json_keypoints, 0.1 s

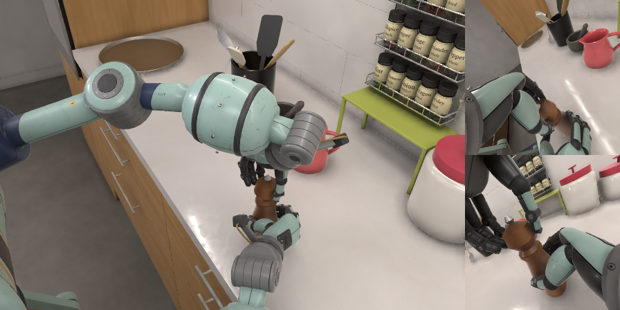R 583 -29 997, 14 85 -50, 99 -16 1, 46, tips 15 15 124, 22 75 126, 4 78 125, -13 74 122. L 582 -28 1085, 0 1 -100, -3 -100 -1, 46, tips 15 -14 125, 21 -76 126, 4 -74 126, -12 -73 122. Camera 226 -494 1636, 40 67 -63, 86 -51 0
{"right": {"points": [566.1, -131.8, 1057.4, 550.7, -24.0, 997.1, 616.1, -34.8, 997.5], "thumb": [15.3, 15.1, 124.3], "index": [21.9, 74.7, 125.5], "middle": [4.3, 78.1, 125.5], "ring": [-12.8, 74.4, 121.8]}, "left": {"points": [581.8, -29.5, 1204.7, 580.9, -61.0, 1084.4, 583.0, 4.8, 1085.1], "thumb": [15.3, -14.3, 124.8], "index": [20.9, -76.0, 125.8], "middle": [3.8, -74.4, 126.1], "ring": [-12.4, -73.2, 122.1]}}

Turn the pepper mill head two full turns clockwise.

{"right": {"points": [566.1, -131.7, 1057.1, 557.8, -25.1, 996.9, 608.8, -33.5, 997.2], "thumb": [16.2, 52.1, 113.3], "index": [20.4, 53.7, 120.4], "middle": [4.3, 66.8, 123.1], "ring": [-11.5, 68.3, 120.8]}, "left": {"points": [582.3, -28.6, 1204.5, 578.6, -51.7, 1084.4, 585.9, -4.5, 1084.6], "thumb": [17.3, -43.3, 117.8], "index": [20.9, -62.0, 122.8], "middle": [3.8, -67.4, 123.1], "ring": [-12.4, -70.0, 122.1]}}
